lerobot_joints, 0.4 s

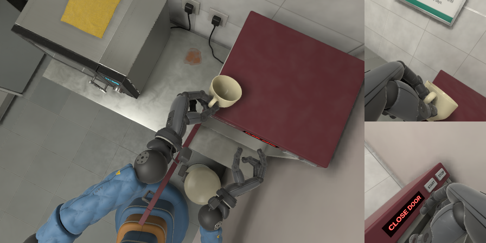R joints 18 13 -6 116 -40 -64 120, 588 -368 1221, 98 2 -19, 4 -99 11, 20, tips 21 18 124, 26 74 124, 6 35 96, -12 37 101. L joints 100 -21 -97 29 60 -34 120, 702 -223 1341, 36 -81 -47, -91 -41 0, 0, tips 21 -33 125, 23 -44 117, 6 -37 107, -13 -37 59. Torso joints 514. Camera 587 -163 1896, 11 1 -99, 12 -99 0
{"right_j1.pos": 17.6, "right_j2.pos": 13.1, "right_j3.pos": -6.3, "right_j4.pos": 115.6, "right_j5.pos": -40.3, "right_j6.pos": -63.9, "right_j7.pos": 120.2, "right_grip.pos": 21, "right_thumb_x.pos": 21.2, "right_thumb_y.pos": 18.2, "right_thumb_z.pos": 123.7, "right_index_x.pos": 26.0, "right_index_y.pos": 74.2, "right_index_z.pos": 124.5, "right_middle_x.pos": 5.6, "right_middle_y.pos": 35.2, "right_middle_z.pos": 95.7, "right_ring_x.pos": -12.0, "right_ring_y.pos": 36.7, "right_ring_z.pos": 101.4, "left_j1.pos": 100.1, "left_j2.pos": -20.9, "left_j3.pos": -97.2, "left_j4.pos": 29.1, "left_j5.pos": 59.8, "left_j6.pos": -33.6, "left_j7.pos": 119.9, "left_grip.pos": 0, "left_thumb_x.pos": 20.5, "left_thumb_y.pos": -32.7, "left_thumb_z.pos": 124.9, "left_index_x.pos": 23.4, "left_index_y.pos": -44.4, "left_index_z.pos": 116.6, "left_middle_x.pos": 5.6, "left_middle_y.pos": -36.8, "left_middle_z.pos": 107.3, "left_ring_x.pos": -13.0, "left_ring_y.pos": -37.5, "left_ring_z.pos": 59.2, "t1.pos": 513.9}

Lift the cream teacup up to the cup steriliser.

{"right_j1.pos": 17.6, "right_j2.pos": 13.1, "right_j3.pos": -6.2, "right_j4.pos": 115.6, "right_j5.pos": -40.3, "right_j6.pos": -63.9, "right_j7.pos": 120.2, "right_grip.pos": 21, "right_thumb_x.pos": 21.2, "right_thumb_y.pos": 17.7, "right_thumb_z.pos": 123.6, "right_index_x.pos": 26.0, "right_index_y.pos": 74.4, "right_index_z.pos": 124.5, "right_middle_x.pos": 5.6, "right_middle_y.pos": 35.3, "right_middle_z.pos": 95.7, "right_ring_x.pos": -12.0, "right_ring_y.pos": 36.5, "right_ring_z.pos": 101.6, "left_j1.pos": 97.2, "left_j2.pos": -20.4, "left_j3.pos": -98.8, "left_j4.pos": 30.7, "left_j5.pos": 54.8, "left_j6.pos": -32.2, "left_j7.pos": 124.8, "left_grip.pos": 0, "left_thumb_x.pos": 21.2, "left_thumb_y.pos": -47.2, "left_thumb_z.pos": 121.0, "left_index_x.pos": 22.4, "left_index_y.pos": -31.4, "left_index_z.pos": 107.6, "left_middle_x.pos": 5.6, "left_middle_y.pos": -55.1, "left_middle_z.pos": 119.9, "left_ring_x.pos": -13.1, "left_ring_y.pos": -37.8, "left_ring_z.pos": 59.8, "t1.pos": 513.8}
